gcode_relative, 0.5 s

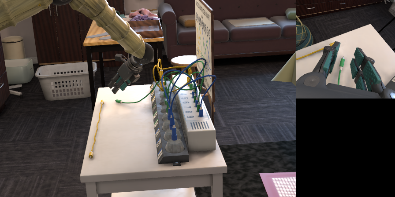R 808 90 881, -34 62 -71, 87 48 1, 38. Base. Camera 303 -1841 1515, 30 90 -33, 94 -33 -6

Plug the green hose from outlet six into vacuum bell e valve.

G91 G1 X0.3 Y4.6 Z-43.5 A0.0 B0.0 C0.5 S23.7
